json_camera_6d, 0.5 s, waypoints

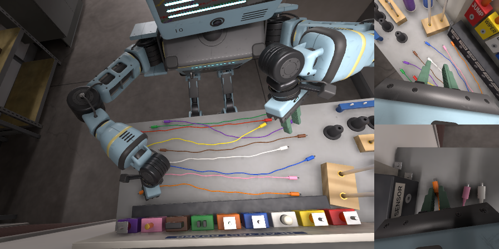R -162 255 703, -32 59 74, -36 -80 48, 12. L 301 0 520, 47 65 59, -72 67 -17, 29. Base. Camera 734, -14 -40 -91
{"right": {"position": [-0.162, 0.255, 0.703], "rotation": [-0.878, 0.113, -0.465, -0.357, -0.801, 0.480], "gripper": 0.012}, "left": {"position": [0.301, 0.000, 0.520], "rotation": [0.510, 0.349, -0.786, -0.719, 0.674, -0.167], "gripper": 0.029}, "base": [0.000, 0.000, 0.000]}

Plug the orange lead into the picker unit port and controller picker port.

{"right": {"position": [-0.170, 0.183, 0.666], "rotation": [-0.856, 0.161, -0.492, -0.412, -0.788, 0.458], "gripper": 0.000}, "left": {"position": [0.253, 0.075, 0.559], "rotation": [0.692, 0.112, -0.713, -0.461, 0.828, -0.318], "gripper": 0.029}, "base": [0.000, 0.000, 0.000]}
